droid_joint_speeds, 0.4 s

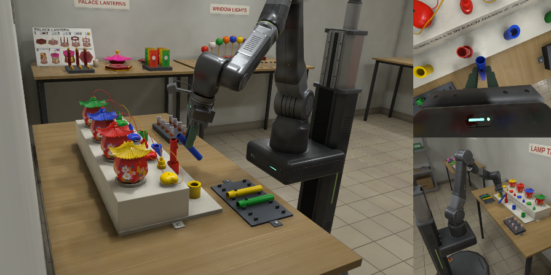R joints -26 32 91 -17 53 54, 549 112 96, 18 -18 -97, -32 -94 11, 18. Torso joints 365. Base. Camera 977 973 460, -46 -82 -34, -88 48 5

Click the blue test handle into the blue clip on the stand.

[0.22, -0.16, 0.62, -1.61, -0.69, 1.53, 1.00, 0.000, 0.000, 0.000, 0.000]
